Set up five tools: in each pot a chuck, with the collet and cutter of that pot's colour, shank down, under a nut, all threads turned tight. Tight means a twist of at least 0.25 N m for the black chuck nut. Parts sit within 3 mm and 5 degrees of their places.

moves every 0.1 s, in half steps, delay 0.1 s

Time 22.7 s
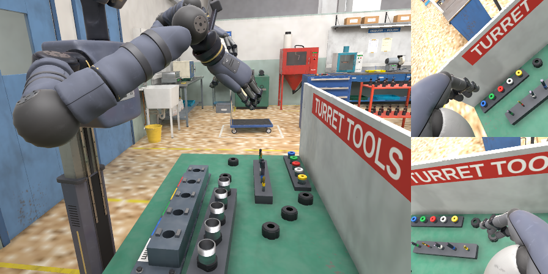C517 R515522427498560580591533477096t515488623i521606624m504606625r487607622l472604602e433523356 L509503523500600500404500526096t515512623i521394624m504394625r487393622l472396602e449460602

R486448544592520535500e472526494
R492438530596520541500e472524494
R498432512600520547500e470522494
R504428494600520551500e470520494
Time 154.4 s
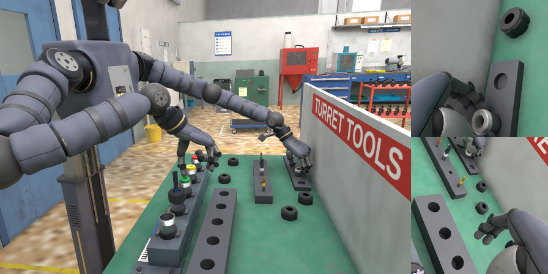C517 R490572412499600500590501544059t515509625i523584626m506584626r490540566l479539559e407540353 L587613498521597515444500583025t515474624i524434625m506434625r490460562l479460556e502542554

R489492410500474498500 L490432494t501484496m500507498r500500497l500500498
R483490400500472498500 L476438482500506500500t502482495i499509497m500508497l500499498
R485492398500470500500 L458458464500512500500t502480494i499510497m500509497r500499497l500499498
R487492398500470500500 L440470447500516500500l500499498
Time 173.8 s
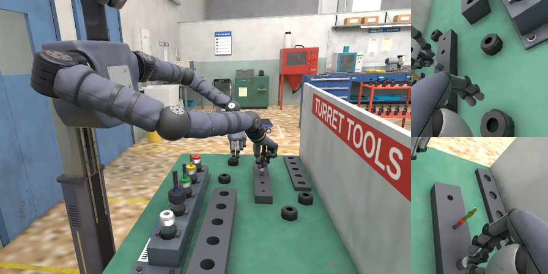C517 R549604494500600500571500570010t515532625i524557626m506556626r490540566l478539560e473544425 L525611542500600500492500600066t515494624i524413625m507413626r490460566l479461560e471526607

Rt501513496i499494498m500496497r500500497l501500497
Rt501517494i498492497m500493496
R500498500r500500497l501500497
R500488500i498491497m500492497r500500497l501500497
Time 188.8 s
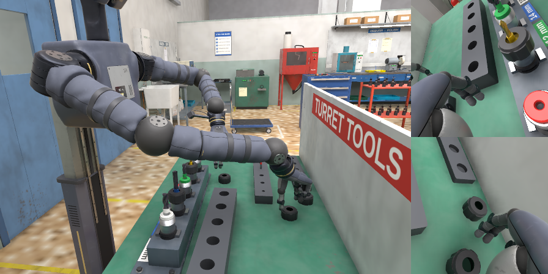C517 R559611434500600500582500557066t515506625i524587626m506587626r490540566l479539560e466544399 L505600491500600500487500599067t515494624i523413626m507413626r490460566l479460559e490528590

L534546528500484498500
L520530518500490498500
L510512508
hold
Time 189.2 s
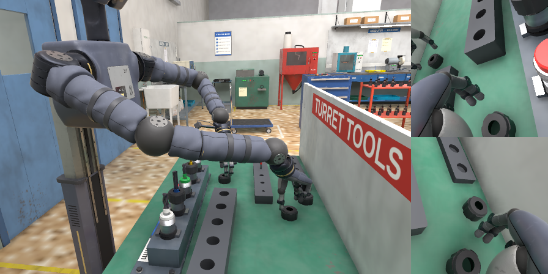C517 R559611434500600500582500557066t515506625i524587626m506587626r490540566l479539560e466544399 L513611498500600500476500597067t515494624i523413626m507413626r490460566l479460559e488530591

L500500500
hold
Rt500501500i500499500m500498500 Lt500498500m500502500
R502508500t500505500i500496500m500495500 L498508498t500494500i500504500m500505500
R502518498 L494518496
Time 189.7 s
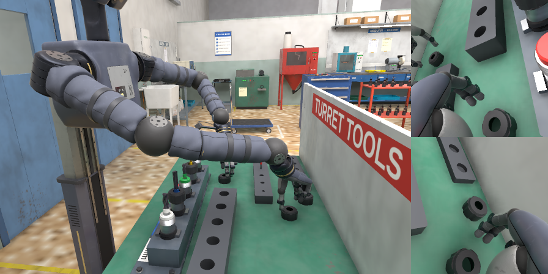C517 R559611434500600500582500557065t515506625i524586626m506586626r490540566l479539560e466544399 L513611498500600500475500597065t515493624i523413626m507414626r490460566l479460559e488530591

R500528498t500504500i500496500m500495500 L494528496t500495500i500504500m500505500
R500532498t500504500i500495500m500495500 L496532496t500496500i500504500m500505500
R502528498t500504500i500495500m500494500 L498528498t500496500i500504500m500506500
R502518500t500504500i500495500m500494500 L498518500t500501500i500504499m500506499
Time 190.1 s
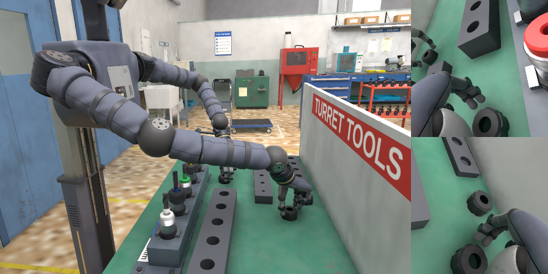C517 R560617434500600500582500557053t515512625i524580626m506579626r490540566l479539560e467547403 L512617497500600500475500597054t515488624i523418626m507420626r490460566l479460559e488533590

R500510500t500499500i500495500m500494500 L498510500i500505500m500506500
Ri500494500m500494500 Li500505500m500505500
Ri500494500m500499500 Li500505500m499500500
Ri500494500 Li500505500m500498500
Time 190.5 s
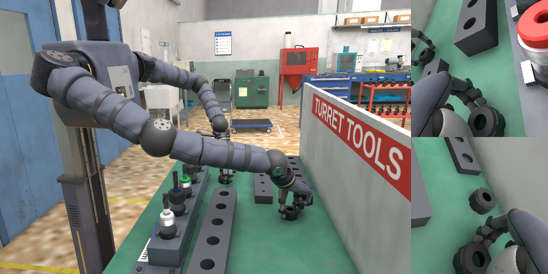C517 R560619434500600500582500557047t515511625i524574626m506572626r490540566l479539560e467547405 L512619497500600500475500597049t515489624i523424625m507426626r490460566l479460559e488535589

Rt500502500i500499500m500498500 Li500505500
Rt501511499i499496499m500494498r500500499l500500499 Lt500498500i500501500m500501500
Rt501519498i499493498m500490497r500500497l501500497 Lt500489499i500503499m500506498r500500499
Rt502523497i499490498m500490497 Lt501481498i499506499m500509498r500500497l500500497
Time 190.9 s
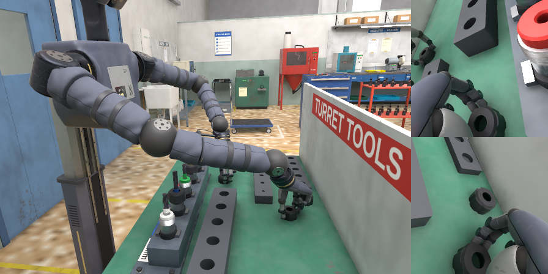C517 R560619434500600500582500557044t515512624i524572626m506571625r490540566l479539559e467547405 L512619497500600500475500597048t515489624i524427626m506425625r490460566l479460559e488535589

R500492500t501521497i499490498r500500497l501501497 L500490500t501479497i499510498m500509497
R498480500t502522497i499488498m499489497r500500497l501500497 L500478500r500500497
R486466494500496500500t501522496r500500497l500500498e490486456 L496458492t501480496i499513497m499511497r500500497l501499498
R468456486500490500500r500500497l500500498e477484432 L488438482l501499498
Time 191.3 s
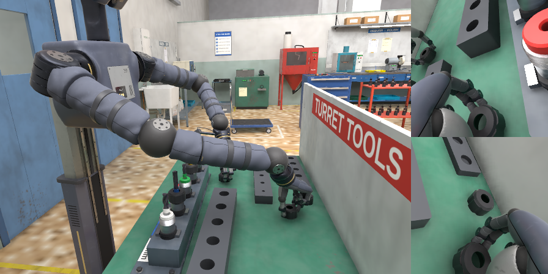C517 R559617434500600500582500557042t515513625i524571626m506570625r490540562l479539555e467547403 L512616497500600500475500597043t515485624i524427625m507428625r490460562l479460556e488534590

R444452474500482500500e461486414 L474426464t502480497r500500497l501499498
R424452467500476500500t502522496r500501497l500501498e449488406 L462424444t502479497r500500497l500500498
R414454463500472500500e441488408 L453426432
R412454463502470502500e439486419 L453424428i498511498r500499497l500500498
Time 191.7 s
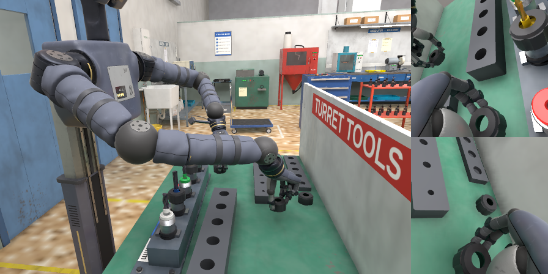C517 R547607428501600499573500568042t515513624i524571626m506570626r491540558l479540553e459544386 L506601489500600500475500597042t515486624i524428625m505428625r490460559l479459553e489531589

R412454465502470502500i498488497r499501498l500501499e439484429 L453424430500500502500
R414454465500470500500e439480435 L455426432
R414454463500470500500 L453428430r499499499l500499499
R412454463502470502500r500502499l500501499 L451428428e543486424
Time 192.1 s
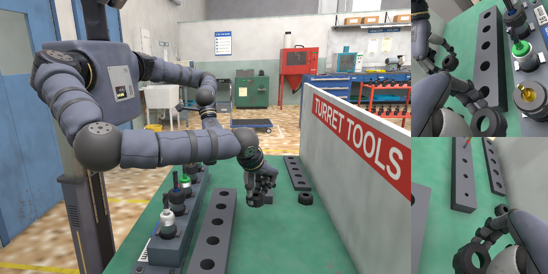C517 R528598421501600499556500583042t515513624i524571626m506570625r490541557l478541552e446540370 L496585474500600500475500597042t515486624i524428625m505428625r490459557l479459552e497530579

R412454463502470502500 L447440422e543488410
R414454463500470502500 L443456416t501479496r500498499e537498396
R414454463500470502500 L443472418e527506392
R414452463500470502500 L449482424e519506400
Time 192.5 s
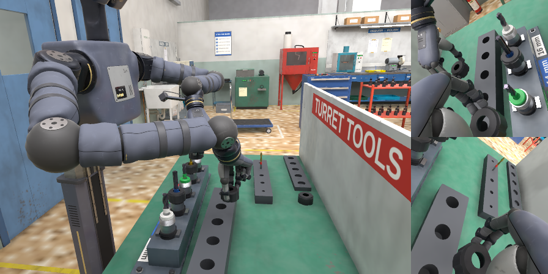C517 R509588413500600500537500593042t515513624i524571626m506570625r490543556l478542551e432535359 L485574456500600500475500597042t515486624i524428625m505428625r490458556l478458551e505529560

R412454463500470502500 L460492442
R412452465502470500500 L474498462
R414452465502470500500 L486500482
R414454465500470502500
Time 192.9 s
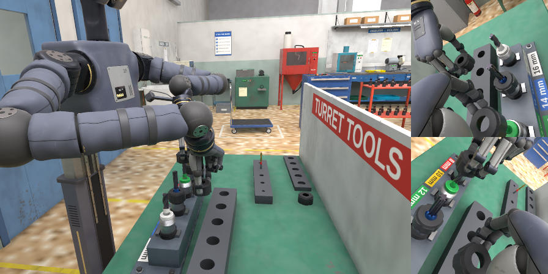C517 R490578405501600500516500599042t515513624i524571626m506570625r490543556l478542551e418529352 L477573445500600500475500597042t515485624i524428625m505428625r490457556l478458551e508530542

R420464467500470502500
R428476469500474502500 L502500502
R444490476500480502500
R464498484502486500500
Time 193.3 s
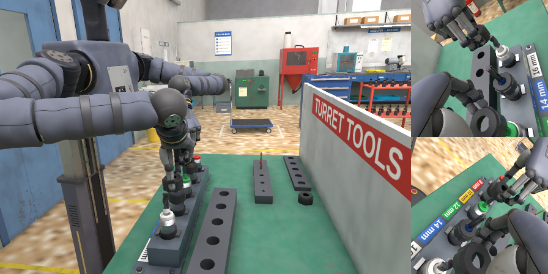C517 R473572398500600499497501600042t515513624i524571626m506570625r490543556l478542551e405523348 L477573445500600500475500597042t515485624i524428625m505428625r490457556l478458551e508530541

R482502492
hold
hold
Rt500522496
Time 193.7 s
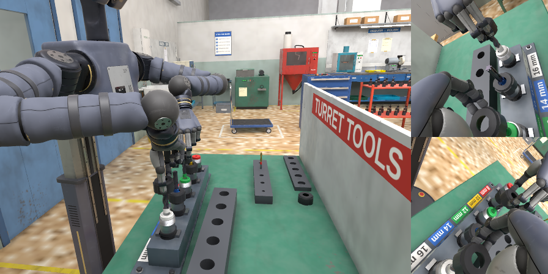C517 R470572396500600501492499600042t515513624i524571626m506570625r490543556l478542551e401522348 L477573445500600500475500597042t515485624i524428625m505428625r490457556l478458551e508530541

R500498500
R500500500 L500500500
R500504502 L502504496
R500510502 L506510494m501509497
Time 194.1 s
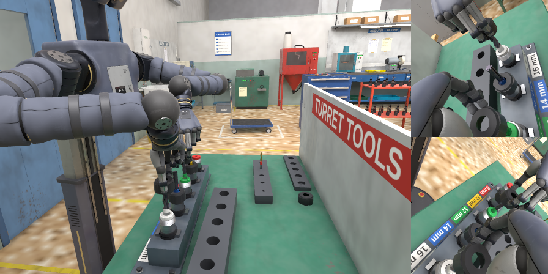C517 R470572396500600501492499600042t514513624i524571626m506570625r490543556l478542551e401522348 L478573445500600500475500597042t515485624i524428625m505428625r490457556l478458551e508530541

R500514502 L504514494
R500522502 L500522498
R498536500 L498536500
R498550500498500500500t503522496 L500548502
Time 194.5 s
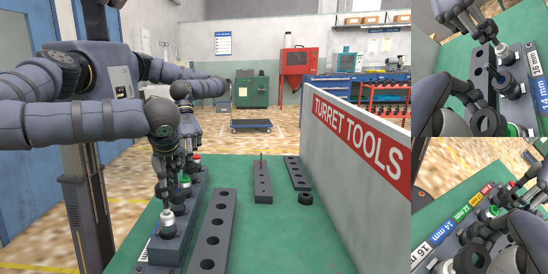C517 R470577397500600501492499600042t513513624i524571626m506570625r490543556l478542551e402523348 L478577444500600500475500597043t515486624i524428625m506428625r490457556l478458551e507532541

R500556500e506510502 L500554502
R500552500 L500552502
R500540500 L500540500
R498528502 L498528500
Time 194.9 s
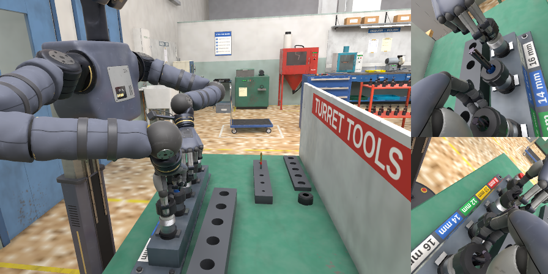C517 R470588396500600500492500600042t515513624i524571626m506570625r490543556l478542551e402525349 L478588444500600500475500597043t515486624i524428625m506428625r490457556l478458551e505539542

R498520502 L498520500
R500514500 L498520502
R500512500 L500520502
R502508500500506500500 L504512500500504498500e502496502
